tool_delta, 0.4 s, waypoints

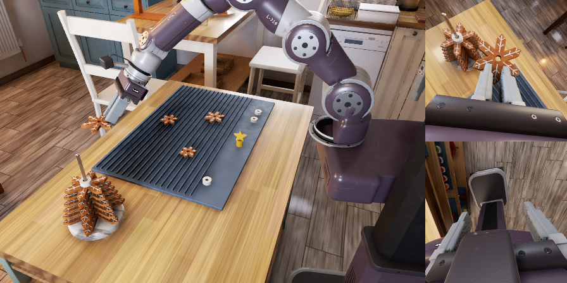R 632 419 796, 0 100 0, 99 0 -14, 94. L -270 447 728, -57 79 -24, -40 -1 92, 17. Base. Camera 693, 0 59 81, 100 -1 0

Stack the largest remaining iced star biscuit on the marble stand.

R499500500500500500500 L561426528510500488496 B500500500
